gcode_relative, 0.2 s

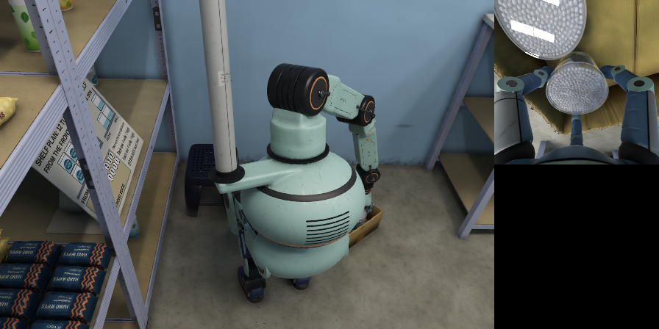R 145 -418 89, 0 -1 -100, 87 -50 1, 80, tips 0 -47 146, 42 24 146, -43 24 147. Base. Camera -818 392 1393, 71 -23 -66, -29 -96 2

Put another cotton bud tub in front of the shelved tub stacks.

G91 G1 X-0.8 Y-0.5 Z34.5 A0.0 B0.0 C0.0 S65.9
